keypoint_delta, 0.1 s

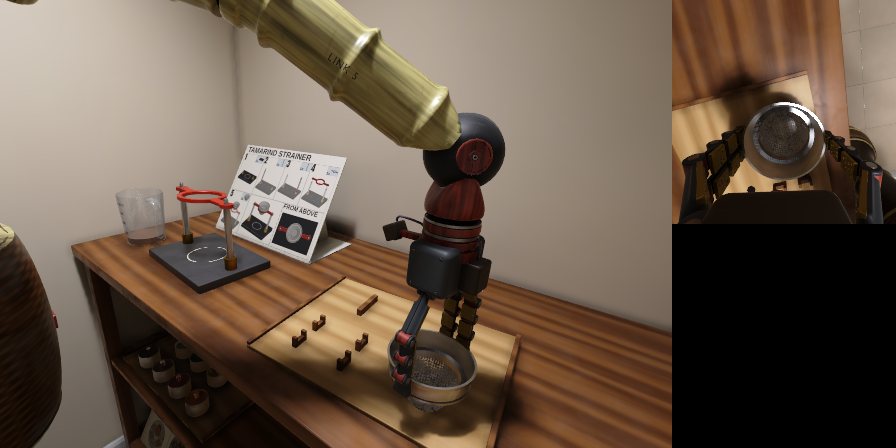R 136 316 366, -1 100 0, -73 -1 -69, 112. Base. Camera 384, 1 32 95, 100 -3 0

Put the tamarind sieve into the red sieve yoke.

R501496500492501493506500506 B500500500
